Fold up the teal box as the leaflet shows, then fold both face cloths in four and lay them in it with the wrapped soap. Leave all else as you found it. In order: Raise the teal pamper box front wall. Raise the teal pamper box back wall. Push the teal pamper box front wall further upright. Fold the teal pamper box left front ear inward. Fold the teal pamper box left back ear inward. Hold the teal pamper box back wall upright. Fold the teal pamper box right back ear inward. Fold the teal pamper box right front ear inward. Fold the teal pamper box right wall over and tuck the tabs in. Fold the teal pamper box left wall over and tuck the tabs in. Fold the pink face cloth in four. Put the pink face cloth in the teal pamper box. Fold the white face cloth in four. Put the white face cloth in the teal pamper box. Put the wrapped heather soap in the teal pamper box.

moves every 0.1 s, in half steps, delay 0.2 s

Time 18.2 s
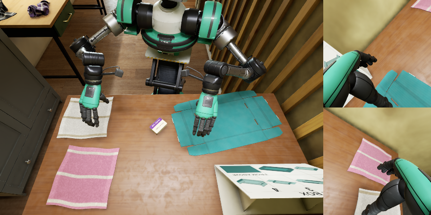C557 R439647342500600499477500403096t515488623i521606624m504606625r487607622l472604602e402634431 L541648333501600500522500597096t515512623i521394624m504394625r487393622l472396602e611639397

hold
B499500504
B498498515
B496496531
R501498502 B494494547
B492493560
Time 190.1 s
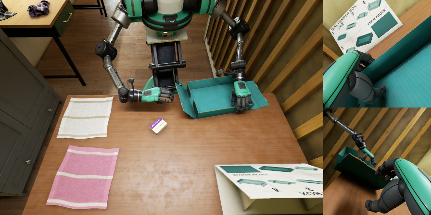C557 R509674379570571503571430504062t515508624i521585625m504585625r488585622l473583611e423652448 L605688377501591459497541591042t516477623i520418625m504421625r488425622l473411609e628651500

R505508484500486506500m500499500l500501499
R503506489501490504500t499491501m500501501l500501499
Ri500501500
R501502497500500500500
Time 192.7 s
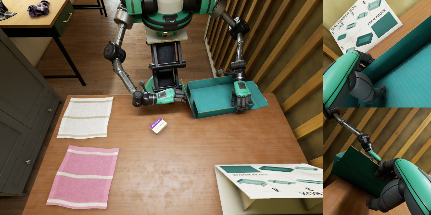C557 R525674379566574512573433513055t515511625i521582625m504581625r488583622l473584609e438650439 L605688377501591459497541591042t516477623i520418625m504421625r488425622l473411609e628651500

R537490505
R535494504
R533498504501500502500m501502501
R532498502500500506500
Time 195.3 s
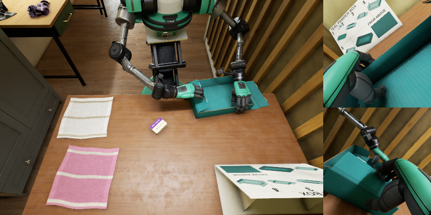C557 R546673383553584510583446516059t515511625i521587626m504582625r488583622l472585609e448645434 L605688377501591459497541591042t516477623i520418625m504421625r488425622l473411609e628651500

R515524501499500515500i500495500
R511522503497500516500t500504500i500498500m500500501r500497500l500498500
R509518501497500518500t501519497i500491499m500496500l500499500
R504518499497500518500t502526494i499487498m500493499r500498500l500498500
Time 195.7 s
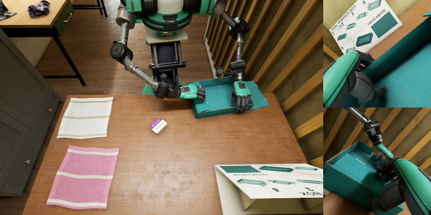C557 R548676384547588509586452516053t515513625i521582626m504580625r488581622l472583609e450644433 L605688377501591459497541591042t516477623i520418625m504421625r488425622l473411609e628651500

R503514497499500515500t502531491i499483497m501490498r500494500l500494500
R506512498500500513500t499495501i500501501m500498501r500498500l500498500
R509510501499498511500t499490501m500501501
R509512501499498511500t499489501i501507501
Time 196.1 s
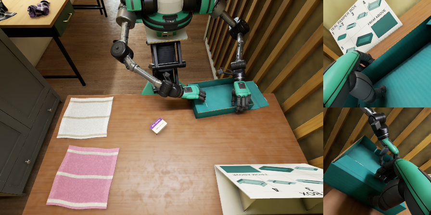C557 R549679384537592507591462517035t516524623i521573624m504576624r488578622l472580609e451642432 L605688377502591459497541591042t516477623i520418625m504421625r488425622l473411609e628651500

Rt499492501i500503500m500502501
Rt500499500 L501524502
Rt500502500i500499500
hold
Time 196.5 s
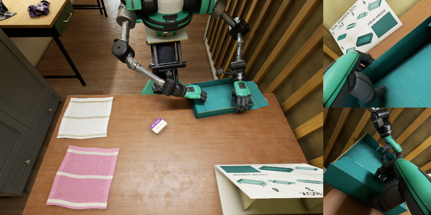C557 R550679384532594506593467518048t515514624i521578626m504577625r488577622l472579609e453640431 L605688377501591459497541591042t516477623i520418625m504421625r488425622l473411609e628651500

Rt500502500
hold
Rt500501500
R499508498499500504500t500503500i500498500m500499500r500496500l500496500
R497510497500500506500t501508499i500496499m500498499r500494500l500494500
R497512497499502509500r500495500
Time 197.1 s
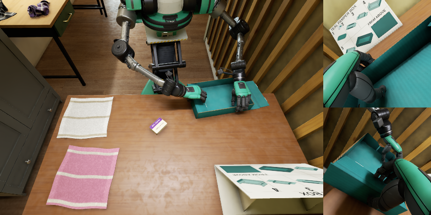C557 R550680384532594506593467518046t515516624i521577626m504577625r488577622l472579609e453640431 L605688377501591459497541591042t516477623i520418625m504421625r488425622l473411609e628651500

R497514497498502513500
R497518497497500518500m500497500
R497522497498500520500
R497524497500500519500 L503526501
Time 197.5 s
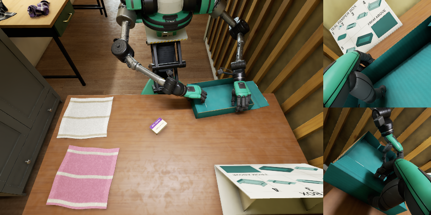C557 R549679384529596505594471518043t515520624i521576625m504578624r488573622l472573609e453638430 L605688377501591459497541591042t516477623i520418625m504421625r488425622l473411609e628651500

R501504496501500497500i500495500
R501504496t500506499m500496500
Rt500507499i500494500m500496500r500498500l500499500
Rt500505499i500496500
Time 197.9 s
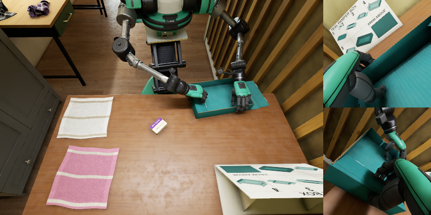C557 R550679384522598503596478519042t516520624i521577625m504578624r488573622l472573609e454636429 L605688377501591459497541591042t516476623i520417625m504421625r488425622l473411609e628651500

Rm500497500
Rr500499500l500499500
R499504498502500499500t500503500i500498500m500499500
R499502496503500497500t500501500i499500500m500500499r500501500l500501500
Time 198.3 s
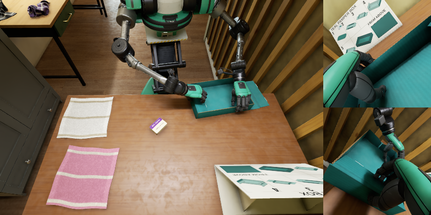C557 R550679384526597504595474518040t516520624i521574625m504576625r488570622l472573609e454637430 L605688377501591459497541591042t516476623i521417625m504421625r488425622l473411609e628651500

R499498496503500495500t500499500i500501500m500501500
R499498496503500495500t500499500i500502500m500502500r500502500l500502500
R499496496502500493500t500498500i500502500m500503500r500503500l500503500
R499496496504500492500m500502500r500502500l500502500
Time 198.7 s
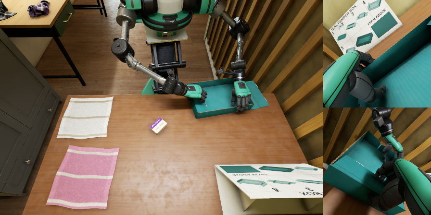C557 R549678384528596505594471518042t516519624i521575625m504577625r488571622l472573609e453638430 L605688377501591459497541591042t516476623i521417625m504421625r488425622l473411609e628651500

R499494498502500493500i500501500
Rm500499500
Rm500498500
hold
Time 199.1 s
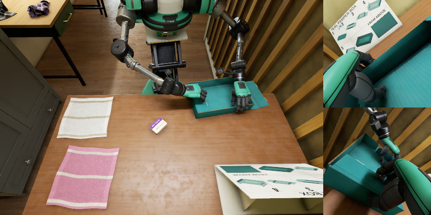C557 R549677384533594506592466518045t516518624i521577625m504579625r488573622l472575609e452639431 L605688377501591459497541591042t516476623i520417625m504421625r488425622l473411609e628651500

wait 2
R503506497501500502500
R503508497499500504500
R504510499500500506500m500498501
R504512499500500506500
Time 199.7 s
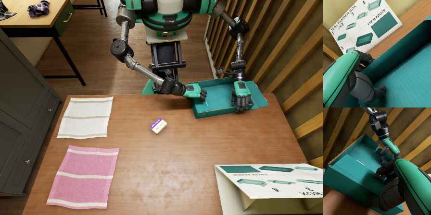C557 R549677384533594506593467518045t516518624i521577625m504578624r488573622l472575609e452639431 L605688377501591459497541591042t516476623i521417625m504421625r488425622l473411609e628651500

R503514497
R501514497
R501516497502502499500
R501518497501502497500
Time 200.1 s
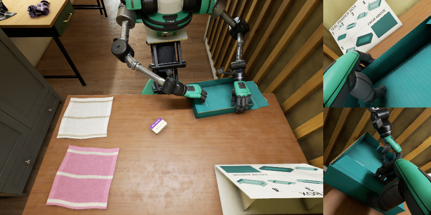C557 R549678384530595506593469518044t516518624i521577625m504577625r488573622l472575609e453638430 L605688377501591459497541591042t516476623i521417625m504421625r488425622l473411609e628651500

R499518496502500493500
R499518496502500493500
R497520497503500491500m500501500
R497520499503500491500
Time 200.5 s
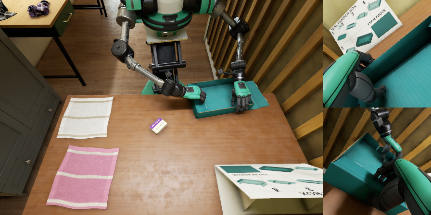C557 R549680384534594506592465517044t516518624i521577625m504576625r488573622l472575609e453640431 L605688377501591459497541591042t516476623i521417625m504421625r488425622l473411609e628651500

R497520497503500491500
R499520498502500493500
R499520498502500493500
R499520498502500493500i500499500m500498500
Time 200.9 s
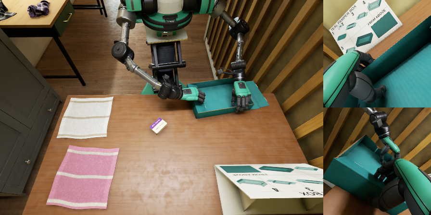C557 R549682384541591508589458517045t516518624i521578625m504578625r488574622l472575609e452644433 L605688377501591459497541591042t516476623i521417625m504421625r488425622l473411609e628651500

R499520496505500494500
R503500497501500504500r500498500
Rr500497500
Ri500498500m501497500
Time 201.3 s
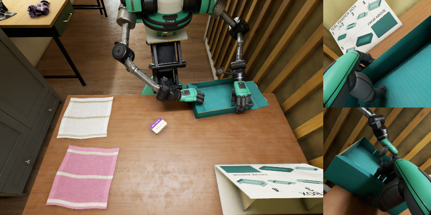C557 R549683384547588508587453517045t516518624i521578625m504578625r488575622l472575609e452646434 L605688377501591459497541591042t516476623i520417625m504421625r488425622l473411609e628651500

hold
Rt500501500
Ri501499500
R501504497
R501500497502500506500m500498499
R501496497501500510500t500502500i500498500m499497499r500498500
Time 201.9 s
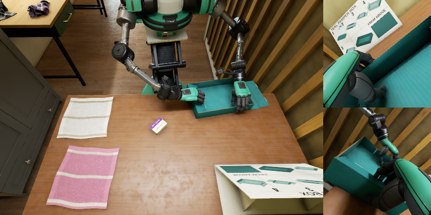C557 R549682384544589508588455517045t516517624i521577625m504577625r488574622l472575609e452645433 L605688377501591459497541591042t516476623i521417625m504421625r488425622l473411609e628651500

R501494497498500513500
R503494497497500516500r500497500
R503492497497500518500
R504492499498500520500i499498499m500497499l500499500
